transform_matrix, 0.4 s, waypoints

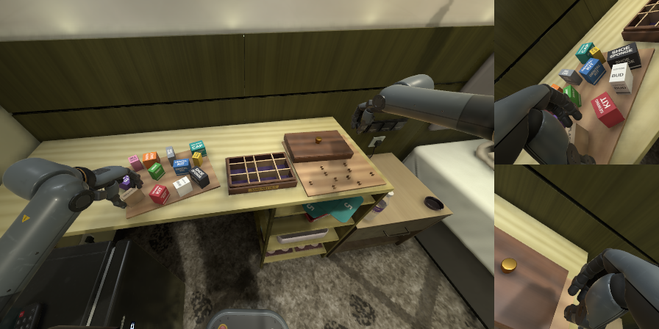R 729 -418 142, -1 1 -100, 100 0 -1, 13, tips 17 32 124, 25 62 125, 6 62 124, -13 40 66. L 437 367 96, -1 0 -100, -99 10 1, 54, tips 17 -12 124, 27 -82 125, 6 -82 124, -13 -40 67. Base. Camera 130 4 560, 69 1 -73, 2 -100 0
right matrix: -0.001 1.000 -0.010 0.729 1.000 0.001 0.006 -0.418 0.006 -0.010 -1.000 0.142; gripper: 0.013; thumb: 0.017 0.032 0.124; index: 0.025 0.062 0.125; middle: 0.006 0.062 0.124; ring: -0.013 0.040 0.066
left matrix: -0.103 -0.995 -0.006 0.437 -0.995 0.104 -0.003 0.367 0.003 0.005 -1.000 0.096; gripper: 0.054; thumb: 0.017 -0.012 0.124; index: 0.027 -0.082 0.125; middle: 0.006 -0.082 0.124; ring: -0.013 -0.040 0.067
base: 0.000 0.000 0.000

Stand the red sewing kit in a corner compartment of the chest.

right matrix: -0.001 1.000 -0.009 0.728 1.000 0.001 0.009 -0.421 0.010 -0.009 -1.000 0.141; thumb: 0.017 0.033 0.123; ring: -0.013 0.040 0.067
left matrix: -0.099 -0.995 -0.001 0.437 -0.995 0.099 0.002 0.365 -0.002 0.002 -1.000 0.097; thumb: 0.017 -0.012 0.123; middle: 0.006 -0.082 0.125; ring: -0.013 -0.041 0.067
base: 0.000 0.000 -0.131
